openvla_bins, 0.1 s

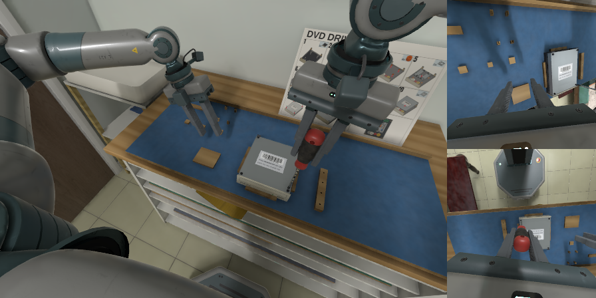R 167 9 395, 0 63 77, -80 -46 37, 32. L -43 -55 606, 37 71 60, 84 3 -55, 50. Camera 509, 0 -64 -77

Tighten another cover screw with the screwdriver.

127 127 128 128 100 94 45 128 128 128 128 128 128 100
